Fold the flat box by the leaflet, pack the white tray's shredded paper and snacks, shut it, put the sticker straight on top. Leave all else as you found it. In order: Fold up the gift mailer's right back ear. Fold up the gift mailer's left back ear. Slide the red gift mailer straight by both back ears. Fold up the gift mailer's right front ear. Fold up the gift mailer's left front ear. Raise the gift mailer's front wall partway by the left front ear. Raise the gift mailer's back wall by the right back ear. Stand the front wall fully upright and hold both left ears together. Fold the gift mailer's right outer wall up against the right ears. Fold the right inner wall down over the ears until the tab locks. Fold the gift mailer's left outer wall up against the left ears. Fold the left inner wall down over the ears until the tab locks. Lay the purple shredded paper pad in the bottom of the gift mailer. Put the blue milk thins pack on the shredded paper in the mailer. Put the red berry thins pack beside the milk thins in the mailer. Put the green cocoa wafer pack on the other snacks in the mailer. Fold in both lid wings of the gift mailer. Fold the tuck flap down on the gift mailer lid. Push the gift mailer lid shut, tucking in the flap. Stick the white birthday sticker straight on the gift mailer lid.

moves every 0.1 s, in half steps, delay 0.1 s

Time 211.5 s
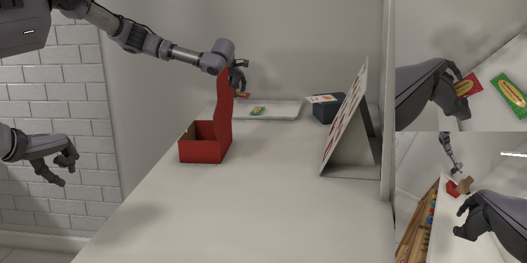C520 R422609496532592523551463577013t515527624i522566625m505544574r489540566l473538559e334597507 L526636717500600500466500406027t515483609i523425610m505456566r488458559l472461553e435572703

L460496407500520500500
L460496404498522501500
L460492404498522501500
L461490408498520501500
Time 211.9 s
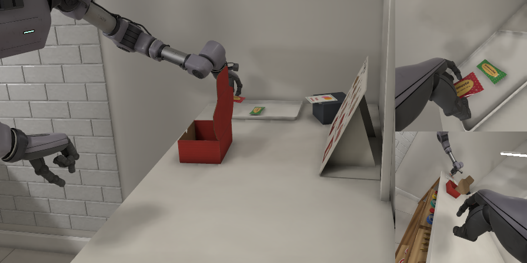C520 R422609496532592523551463577013t515527624i522566625m505544574r489540566l473538559e334598507 L518635700500600501454501411027t515483609i524425610m505456566r488458559l472461553e430571707

L462486407498520501500
L462484407500520500500
L462480407500520500500
L462478407498520501500
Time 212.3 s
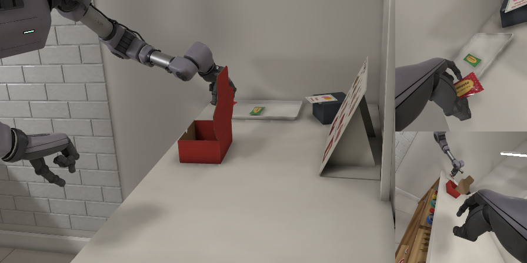C520 R422609496532592523551463577013t515527624i522566625m505544574r489540566l473538559e334598507 L509632678500600501440501420027t515483609i524425610m505456566r488458559l472461553e423581702

L465476408498520501500
L466476410500518500500
L470480407500514500500
L473484405498512501500
